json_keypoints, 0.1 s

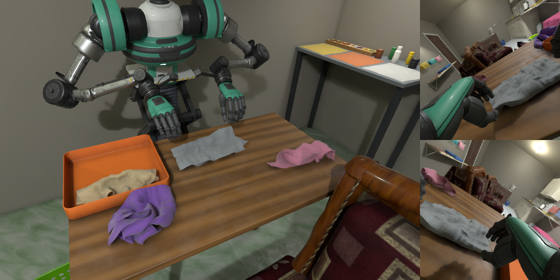R 432 -104 68, 31 14 -94, 95 0 32, 28, tips 15 25 125, 21 68 126, 4 68 126, -13 69 122, -28 71 109. L 428 111 66, 30 -15 -94, -95 0 -30, 28, tips 15 -25 125, 21 -68 126, 4 -69 126, -13 -68 122, -28 -71 109. Base. Camera 1140 -333 541, -73 38 -56, 46 89 1
{"right": {"points": [394.9, -120.9, 180.2, 409.6, -103.8, 59.9, 455.2, -103.6, 75.1], "thumb": [15.2, 25.1, 124.7], "index": [21.2, 68.2, 125.7], "middle": [4.1, 68.1, 125.6], "ring": [-12.6, 68.6, 121.8], "little": [-27.5, 70.8, 109.0]}, "left": {"points": [391.7, 128.9, 178.8, 404.7, 111.3, 58.4, 450.7, 111.3, 73.0], "thumb": [14.9, -25.2, 124.6], "index": [21.2, -68.4, 125.5], "middle": [4.3, -68.6, 125.6], "ring": [-12.8, -68.5, 121.6], "little": [-28.0, -70.8, 109.5]}, "base": [0.0, 0.0, 0.000]}

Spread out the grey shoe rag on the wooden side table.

{"right": {"points": [403.1, -121.2, 193.6, 411.2, -105.4, 72.6, 457.5, -105.0, 85.2], "thumb": [15.3, 24.9, 124.7], "middle": [4.2, 68.1, 125.5], "little": [-27.5, 71.3, 109.0]}, "left": {"points": [399.9, 133.5, 191.1, 406.3, 116.8, 70.0, 453.2, 116.7, 82.2], "thumb": [14.9, -25.1, 124.8], "index": [21.2, -67.8, 125.5], "ring": [-12.7, -68.5, 121.6], "little": [-27.9, -71.0, 109.5]}}
